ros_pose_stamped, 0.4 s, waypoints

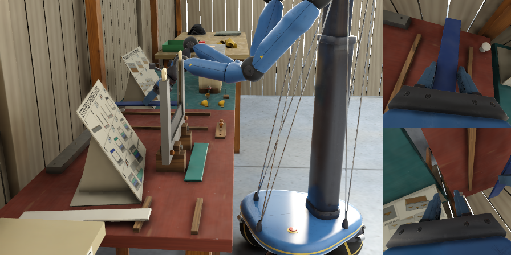R 557 -334 118, 53 -6 -85, 38 91 17, 34. L 667 -154 92, 68 -17 -71, -22 -97 2, 52. Base. Camera 789 1729 555, -16 -94 -30, -99 17 -1
right_pose: {position: {x: 0.5573, y: -0.3340, z: 0.1177}, orientation: {x: 0.209, y: 0.938, z: 0.030, w: 0.274}}
right_gripper: {position: 0.0339}
left_pose: {position: {x: 0.6667, y: -0.1542, z: 0.0917}, orientation: {x: 0.920, y: -0.101, z: 0.375, w: 0.050}}
left_gripper: {position: 0.0524}
base: {forward: 0.0000, left: 0.0000, turn_left: 0.000}

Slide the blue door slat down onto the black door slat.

right_pose: {position: {x: 0.5714, y: -0.2689, z: 0.1458}, orientation: {x: 0.274, y: 0.930, z: 0.086, w: 0.231}}
right_gripper: {position: 0.0369}
left_pose: {position: {x: 0.6746, y: -0.0983, z: 0.1364}, orientation: {x: 0.939, y: 0.099, z: 0.309, w: 0.112}}
left_gripper: {position: 0.0425}
base: {forward: 0.0001, left: -0.0002, turn_left: 0.000}
